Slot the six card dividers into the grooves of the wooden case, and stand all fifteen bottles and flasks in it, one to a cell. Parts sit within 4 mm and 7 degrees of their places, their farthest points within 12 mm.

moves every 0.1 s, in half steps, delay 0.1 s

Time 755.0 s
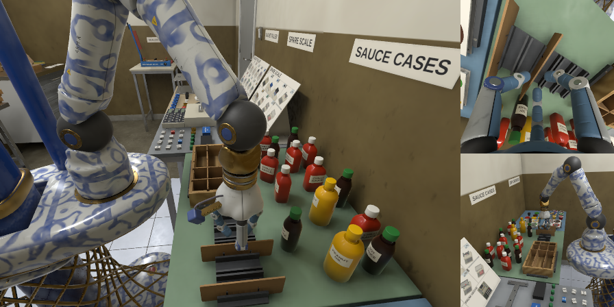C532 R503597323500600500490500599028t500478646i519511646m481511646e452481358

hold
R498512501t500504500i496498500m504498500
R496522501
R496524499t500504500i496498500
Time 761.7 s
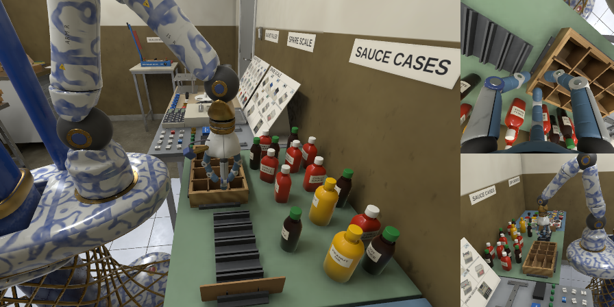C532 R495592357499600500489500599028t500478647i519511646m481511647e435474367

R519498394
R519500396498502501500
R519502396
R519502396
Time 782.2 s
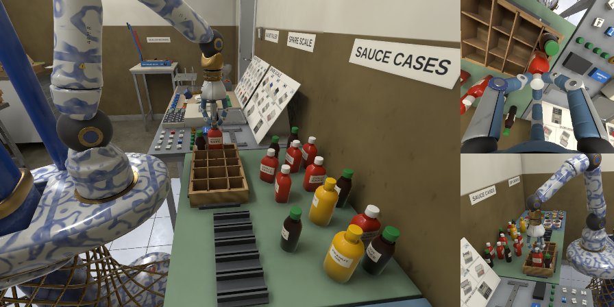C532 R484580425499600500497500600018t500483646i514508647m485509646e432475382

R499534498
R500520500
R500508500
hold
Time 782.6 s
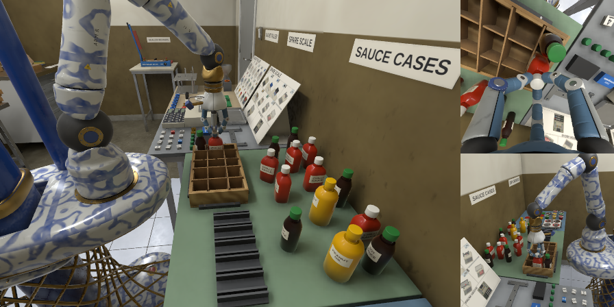C532 R484587425499600500497500600018t500483646i514508647m485509646e434476383

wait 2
R500500500t500506497i492495496m508495496
R500502500t500501500i499500500m501500500
Rt500499500i501500500m499500500
Rt500498500i501501500m499501500
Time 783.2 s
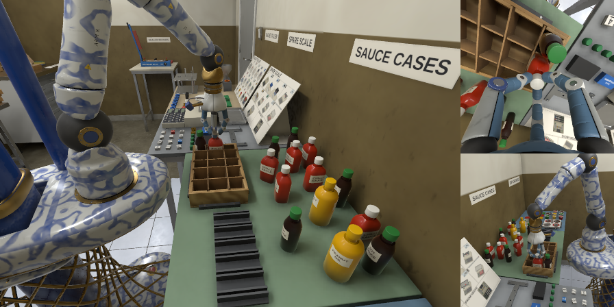C532 R484587425499600500497500600022t500481647i516509647m484510647e434476383

Rt500498500i501501500m498501500
R500496500t500497500i502501500m498501500
R502478499t500492500i508505499m493504500
R510456497t500493500i507504499
R537450491500504500500i505503500
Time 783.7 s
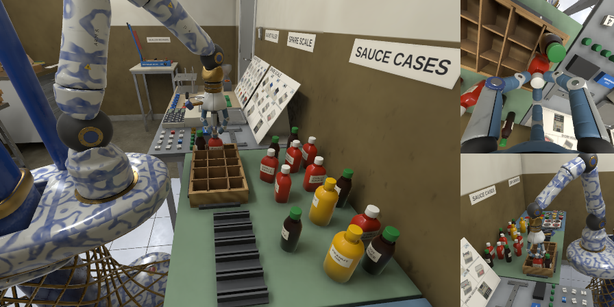C532 R485584425499600500497500600031t500476647i520512647m480512647e432475382

R569456488500508500500i502501500
R591472483500510500500
R599486481500510500500
R601496481500510500500
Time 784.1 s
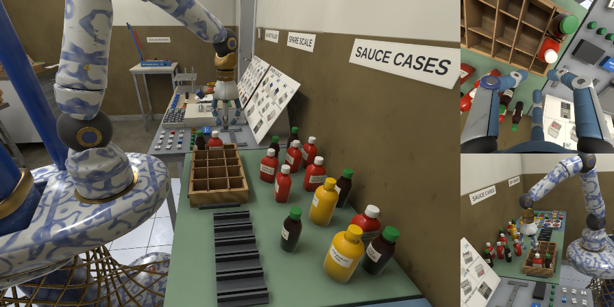C532 R499576422499600500503500600038t500473647i523514647m476514647e440478384

R603502482499512498500
R601506483499512498500
R599508481501512498500
R595512482501510498500
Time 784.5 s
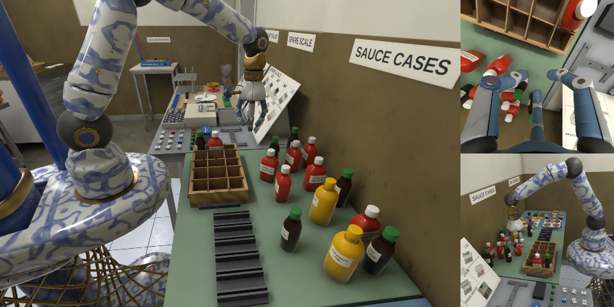C532 R521577419499600500511500599038t500473647i524514647m476514647e454486387

R587518485499510498500
R562522490
R538524493501504498500e524524512
R515514495e509510508
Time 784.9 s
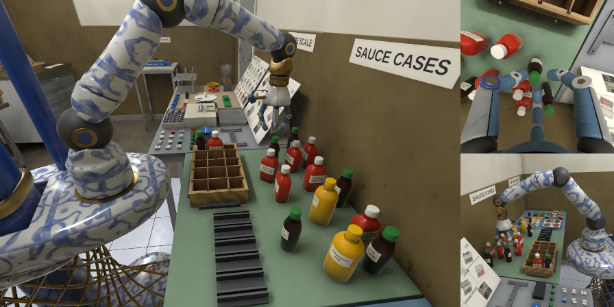C532 R537581416499600500517500599038t500473647i524514647m476514647e465494390

R504504499
R500500500499500498500
hold
R499502502t500503500i498499500m503498500
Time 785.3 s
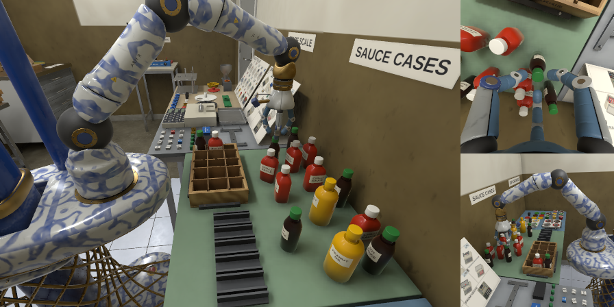C532 R538582415500600500518500598038t500473647i524514647m476514647e465494390

R499512502t500505500i496498500m505497500
R501524502t500505500
R500526500t500505500i496498500m505497500
R500520500t500505500i496497500m505497500
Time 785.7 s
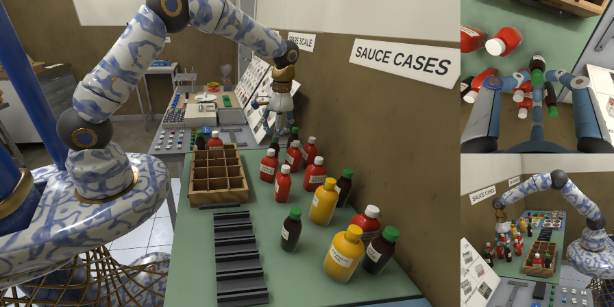C532 R538585416500600500518500598030t500478647i520512647m481511647e466495391

R500512500t500505500i496497500m505497500
R500506500t500505500i496497500m505497500
Rt500501500i496498500m503498500
Rt500503498i496498498m505497497
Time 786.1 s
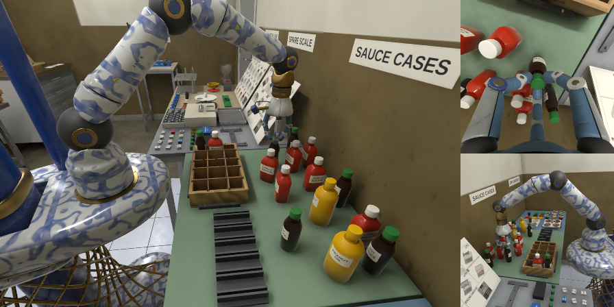C532 R538587416500600500518500598021t500482647i517509647m485509648e466496391

Rt500508496i490495495m511493494
R500502500t500514493i485491491m517490490
Ri484491491m517490490
hold
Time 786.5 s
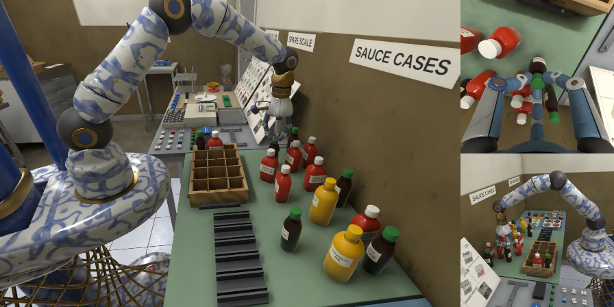C532 R538588416500600500518500598018t500483646i516509646m486508647e466496391

R500498500
R498492501
R496472499
R489452497
